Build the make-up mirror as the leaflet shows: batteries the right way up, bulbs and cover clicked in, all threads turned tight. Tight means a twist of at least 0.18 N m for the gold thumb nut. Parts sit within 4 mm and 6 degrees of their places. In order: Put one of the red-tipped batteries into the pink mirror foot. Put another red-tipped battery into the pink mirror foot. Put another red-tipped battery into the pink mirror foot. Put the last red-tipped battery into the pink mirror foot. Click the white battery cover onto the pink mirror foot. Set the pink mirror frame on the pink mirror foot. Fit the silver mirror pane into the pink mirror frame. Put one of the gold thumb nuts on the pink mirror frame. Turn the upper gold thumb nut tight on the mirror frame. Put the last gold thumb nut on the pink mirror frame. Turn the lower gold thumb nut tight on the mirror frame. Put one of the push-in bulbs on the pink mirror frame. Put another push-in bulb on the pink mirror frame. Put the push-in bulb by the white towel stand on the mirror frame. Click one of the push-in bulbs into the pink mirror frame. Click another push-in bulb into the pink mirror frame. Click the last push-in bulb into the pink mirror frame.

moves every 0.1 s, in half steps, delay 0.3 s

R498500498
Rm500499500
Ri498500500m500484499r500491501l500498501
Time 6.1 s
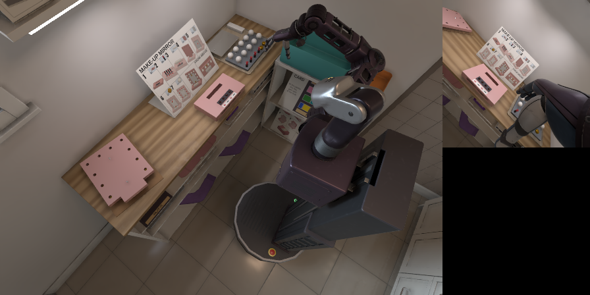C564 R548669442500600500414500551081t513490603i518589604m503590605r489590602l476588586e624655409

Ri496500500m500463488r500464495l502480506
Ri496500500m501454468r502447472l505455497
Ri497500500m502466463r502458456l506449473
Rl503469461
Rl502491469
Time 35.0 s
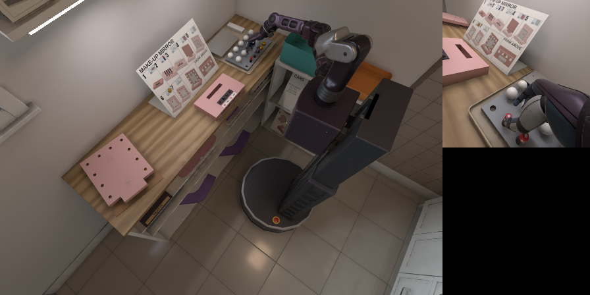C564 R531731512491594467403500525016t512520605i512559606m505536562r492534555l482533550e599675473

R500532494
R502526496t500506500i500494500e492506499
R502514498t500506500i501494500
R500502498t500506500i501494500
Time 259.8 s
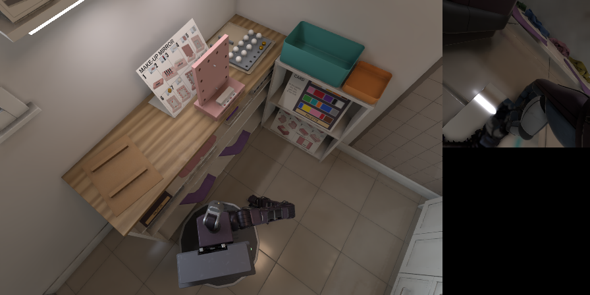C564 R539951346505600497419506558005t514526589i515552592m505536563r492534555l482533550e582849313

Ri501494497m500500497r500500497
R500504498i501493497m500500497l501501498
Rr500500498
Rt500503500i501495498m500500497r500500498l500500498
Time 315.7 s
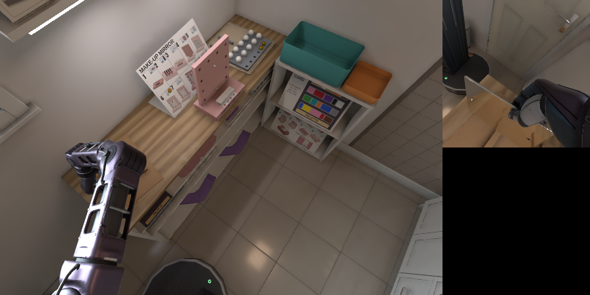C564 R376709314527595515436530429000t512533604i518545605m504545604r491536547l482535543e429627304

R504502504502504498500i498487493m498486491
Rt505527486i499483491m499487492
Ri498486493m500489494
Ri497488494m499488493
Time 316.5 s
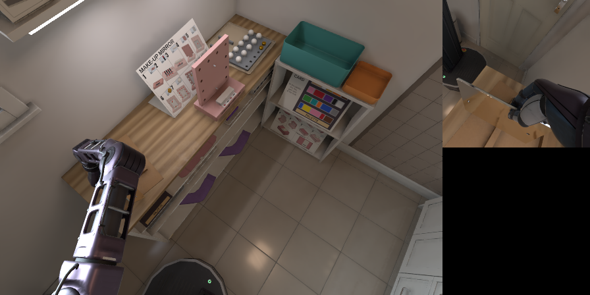C564 R378712319533593515430535437000t512533604i516545604m506545604r491536547l482535543e429628304

Rt503528486i498485493m501492496
Rt503528485i498488494m502495498
Ri497489495
Ri496493497m500488493
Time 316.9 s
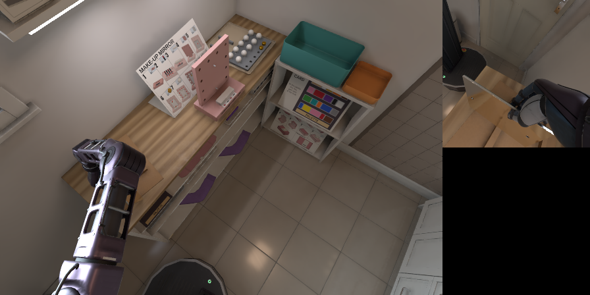C564 R378711319533593515430535437000t512532604i519544604m501544603r491536547l482535543e429628304

R500496498
Rt504527486i497490495e506506500
Ri497487493m501488494e510514501
R500496496e514518501
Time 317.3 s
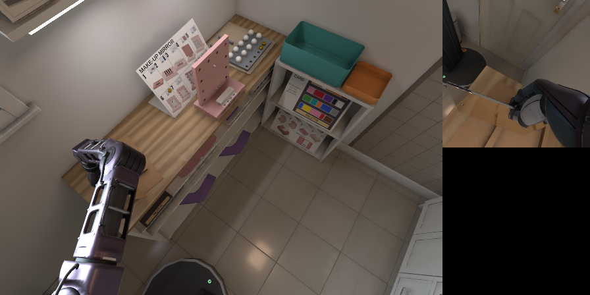C564 R378711319533593515430534437000t511534604i520545605m504546604r491536547l482535543e429628304

Ri497488494m500487493e514520501
Ri497489495m497484490e512522501
R500498498i496490496m499485492e510520501
Ri496492497m501490495e506514500
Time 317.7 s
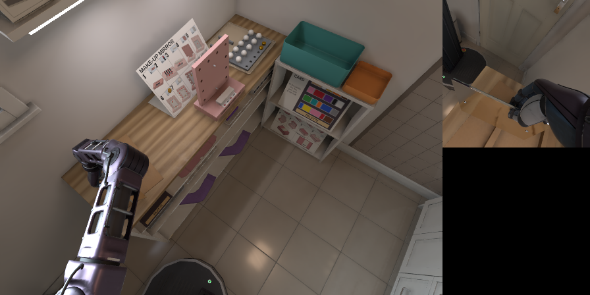C564 R378711319532593515430534437000t512533604i521544604m507546604r491536547l482535543e431631304

Ri496489495
Ri497487494
hold
hold
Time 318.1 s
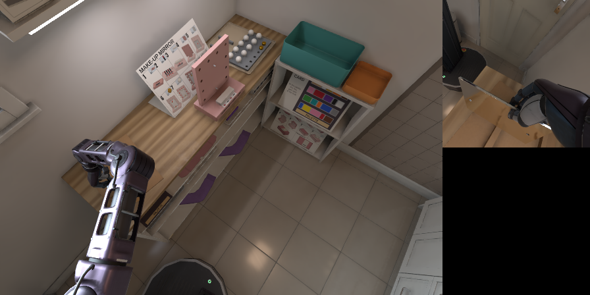C564 R378711319532593515430534437000t512533604i520546605m503545604r491536547l482535543e433634304

R498500496500500498500i495490496
R491508491505502490500
R483514487507504483500
R475518484510506479500i496485493
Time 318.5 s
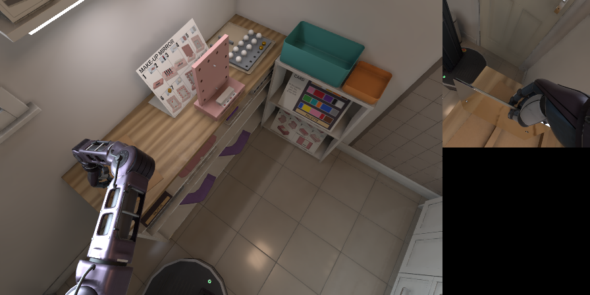C564 R378711319533593515430535437000t512533604i522544604m503546604r491536547l482535543e433634304

R475518484510506477500
R475520484510504477500t503526486i496487493
R479520484510504479500t504528486i494493497m501488494
R479520484510504479500
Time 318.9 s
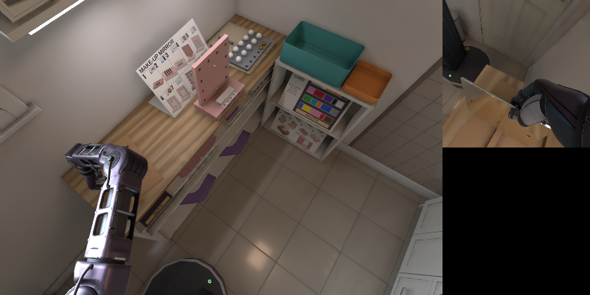C564 R375715317545588519433546442000t512533604i523544605m503546604r491536547l482535543e423636304

R481518484512504481500i495490495m502489494
R481518484511504485500t504527486i496485492m504493496
R485518487511504487500
R487518489511502487500i496484492m501490494
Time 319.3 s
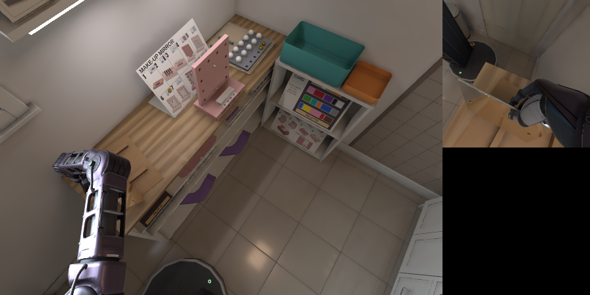C564 R371719314559578523440560447000t512533604i520546606m501545604r491536547l482535543e411638302

R487518489511502489500i496486493m499487493
R487518489511502491500
R491516489511502491500i494490495
R495510492i494491496m497485492
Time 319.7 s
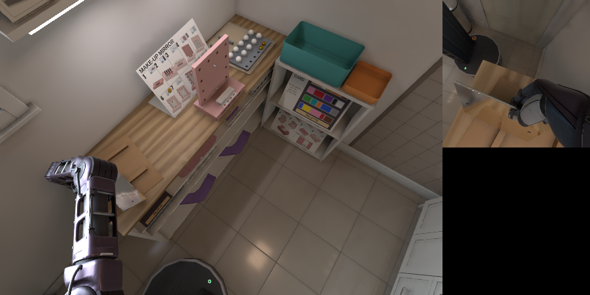C564 R367723312567569527446570454000t512533604i522544605m505546604r491536547l482535543e403641299

Rt504527486i494489495
R500498498500500500500t504526486i496485493
R502498498
Ri499482491m498488493
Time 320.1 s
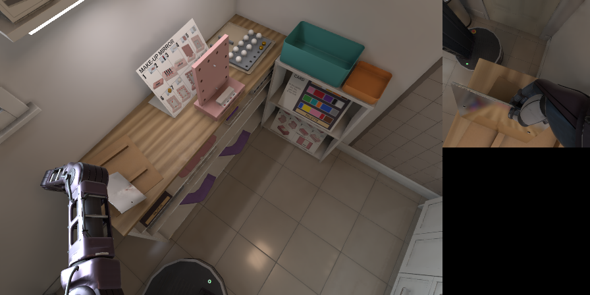C564 R366726311571564530449575459000t512534604i521546605m506545604r491536547l482535543e399643297

Rt503527486i501481490
R496502496
R491512493502502498500i498484492
R487520491t501528485i497485492
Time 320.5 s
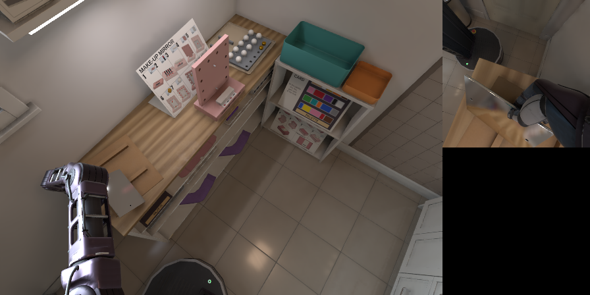C564 R366726311571564530449575459000t513533604i517545605m506544604r491536547l482535543e399643297

R485524493502502498500i497486493
R485524493502500498500i496488494
R487524491502500498500
R489522493t500526487i497483492
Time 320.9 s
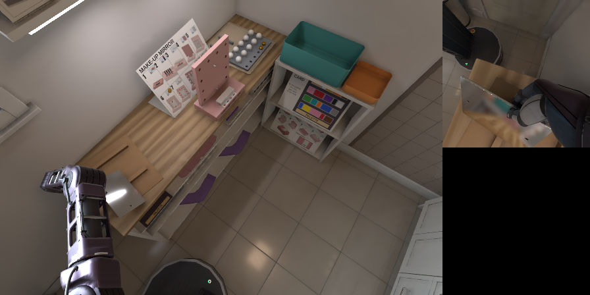C564 R364729310572563530449576460000t514533604i521545605m506544604r491536547l482535543e395646295

R489520493500502498500
R491520493
R494520496502500500500t499525487i498480490
R494518498
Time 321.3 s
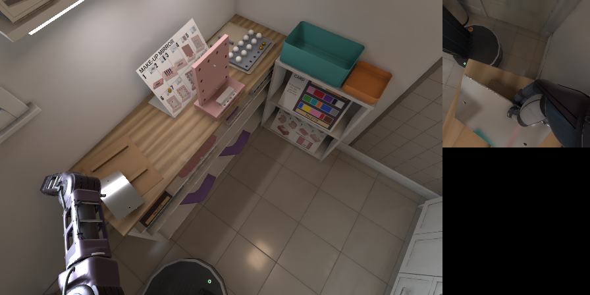C564 R361734309573562530450578461000t515534604i518547605m506545604r491536547l482535543e390651290

R496518498
R496518498500500500500t497524487i496482491
R494520500i496483492
R494520500
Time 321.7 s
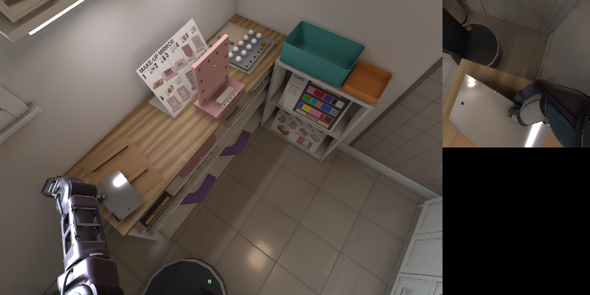C564 R359738308573561530451578462000t515534604i520547606m506545605r491536547l482535543e387655287

R494518498
R496514498
R498508498500500502500
hold
